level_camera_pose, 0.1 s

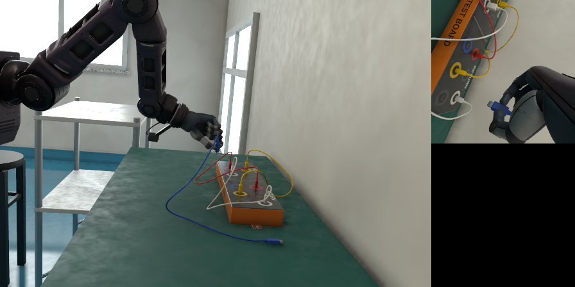R 28 202 960, 71 50 -49, 56 1 83, 3, tips 16 27 91, 16 47 92, 6 38 52, -8 37 47, -18 36 42. Base. Camera 376, 2 20 98, 100 -9 0
R507551490571550451556501583003t500500500i500500500m500500500r500500500l500500500 B500500500

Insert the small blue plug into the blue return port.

R509553496579550465540500592000t501515492i503486490
